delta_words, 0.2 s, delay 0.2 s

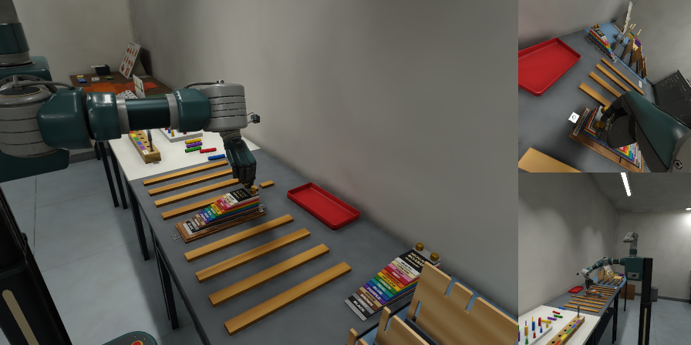R -39 500 862, 0 100 -1, 52 -1 -85, 6, tips 15 32 125, 16 61 125, 7 45 74, -10 40 66, -21 39 60. Base. Camera 598, 0 47 88, 100 0 0

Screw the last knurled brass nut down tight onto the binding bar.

R right 1 open 2t490500500i510501500m500500500r500500500l500500500 B500500500
